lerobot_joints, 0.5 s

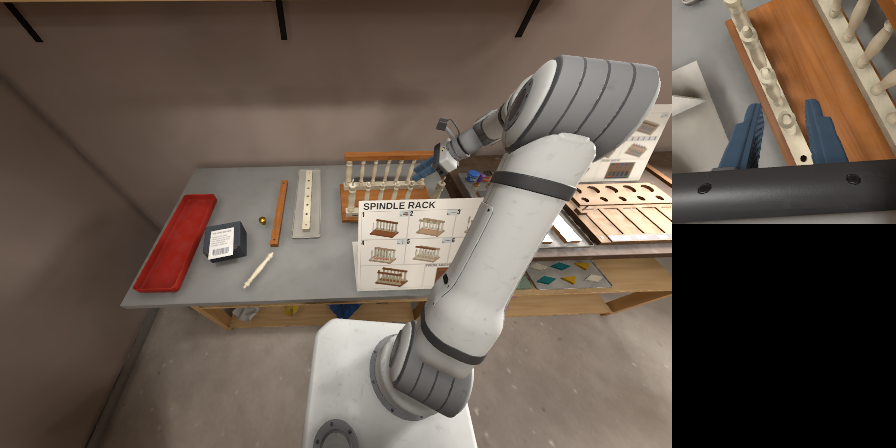R joints 21 28 96 40 67 -117, 605 -67 230, 14 59 -80, 97 -24 -1, 32. Torso joints 482. Base. Camera -1 155 707, 62 5 -79, 8 -100 0
{"j1.pos": 21.0, "j2.pos": 28.4, "j3.pos": 96.1, "j4.pos": 40.4, "j5.pos": 67.4, "j6.pos": -117.2, "grip.pos": 29, "t1.pos": 481.9, "forward.pos": 0.0, "left.pos": 0.0, "turn_left.pos": 0.0}

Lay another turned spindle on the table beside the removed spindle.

{"j1.pos": 21.1, "j2.pos": 29.2, "j3.pos": 96.7, "j4.pos": 40.6, "j5.pos": 66.1, "j6.pos": -118.3, "grip.pos": 29, "t1.pos": 481.8, "forward.pos": 0.0, "left.pos": 0.0, "turn_left.pos": 0.0}
